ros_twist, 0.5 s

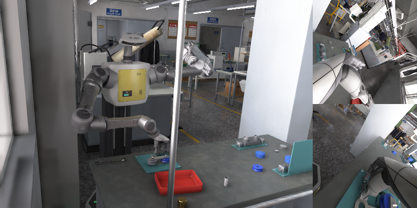R 486 -8 12, -1 0 -100, 11 99 0, 5, tips 17 36 123, 19 66 124, 7 47 75, -11 45 67. L 503 232 523, 70 -70 -15, -64 -70 31, 104, tips 9 10 133, 25 -112 135, 7 -113 135, -11 -113 131. Camera 1575 -855 678, -78 57 -25, 58 81 4

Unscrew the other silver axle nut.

right_twist: {linear: {x: 0.000, y: -0.001, z: 0.046}, angular: {x: 0.00, y: 0.00, z: 0.00}}
right_gripper: {position: 0.005}
right_thumb: {thumb_x: 0.000, thumb_y: 0.000, thumb_z: 0.000}
right_index: {index_x: -0.002, index_y: -0.001, index_z: 0.000}
right_middle: {middle_x: 0.000, middle_y: -0.001, middle_z: 0.004}
right_ring: {ring_x: 0.000, ring_y: -0.001, ring_z: 0.003}
left_twist: {linear: {x: 0.000, y: 0.000, z: 0.000}, angular: {x: 0.00, y: 0.00, z: 0.00}}
left_gripper: {position: 0.104}
left_thumb: {thumb_x: 0.000, thumb_y: 0.000, thumb_z: 0.000}
left_index: {index_x: 0.000, index_y: 0.000, index_z: 0.000}
left_middle: {middle_x: 0.000, middle_y: 0.000, middle_z: 0.000}
left_ring: {ring_x: 0.000, ring_y: 0.000, ring_z: 0.000}
